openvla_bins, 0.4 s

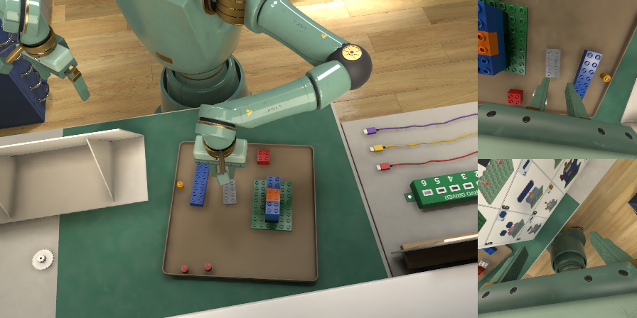R -396 -171 973, 3 48 88, -86 -44 27, 110. L -37 31 1012, 2 49 87, -99 -9 8, 29. Base. Camera 978, -2 -48 -88

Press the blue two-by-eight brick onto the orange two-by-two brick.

128 128 128 128 128 128 255 87 129 147 129 130 132 68 128 128 128
